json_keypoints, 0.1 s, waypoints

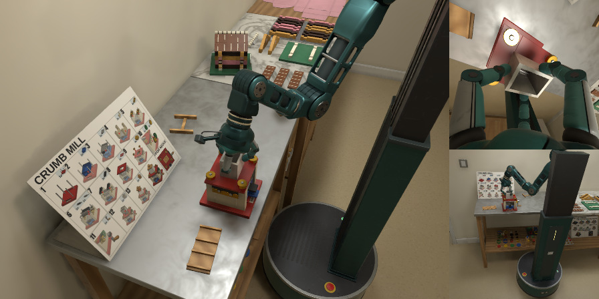R 329 345 1028, 16 -20 -97, 4 -98 21, 56, tips 0 -34 151, 33 19 151, -32 18 152. Base. Camera 89 965 1700, 28 -67 -69, -92 -39 0
{"arm": {"points": [310.5, 369.3, 1144.0, 327.5, 382.1, 1019.9, 330.8, 308.0, 1036.0], "thumb": [0.0, -34.4, 151.2], "index": [32.8, 19.0, 151.5], "middle": [-31.6, 18.3, 151.9]}, "base": [0.0, 0.0, 0.000]}

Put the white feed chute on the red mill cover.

{"arm": {"points": [310.2, 370.6, 1143.8, 327.6, 383.9, 1019.3, 330.4, 306.8, 1036.6], "thumb": [0.0, -36.6, 151.3], "index": [34.5, 19.8, 151.5], "middle": [-33.2, 19.1, 152.0]}}
